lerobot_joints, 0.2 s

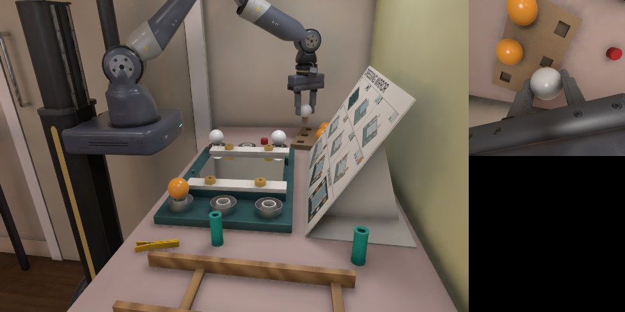R joints -19 55 65 0 60 -100, 590 184 104, 0 0 -100, -87 -49 0, 41. Torso joints 535. Base. Camera 560 -893 375, -19 91 -37, 98 18 -5
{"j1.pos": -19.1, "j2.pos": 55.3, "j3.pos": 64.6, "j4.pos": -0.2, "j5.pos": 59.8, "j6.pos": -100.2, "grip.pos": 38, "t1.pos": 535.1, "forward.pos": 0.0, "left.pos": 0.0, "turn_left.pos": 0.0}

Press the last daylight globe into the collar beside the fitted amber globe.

{"j1.pos": -19.2, "j2.pos": 48.6, "j3.pos": 66.9, "j4.pos": -0.2, "j5.pos": 64.3, "j6.pos": -99.6, "grip.pos": 29, "t1.pos": 535.1, "forward.pos": 0.0, "left.pos": 0.1, "turn_left.pos": 0.0}
